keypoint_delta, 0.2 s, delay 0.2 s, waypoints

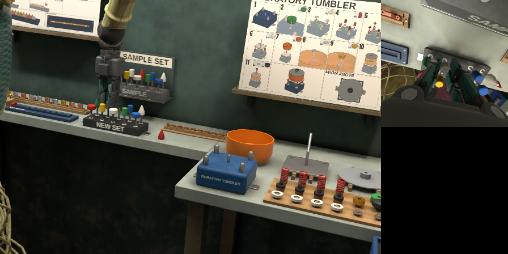R -235 439 1616, -1 100 0, 94 0 -33, 20. Camera 520, 2 30 95, 100 -8 0

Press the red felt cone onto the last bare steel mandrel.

R504466497500500500500500500
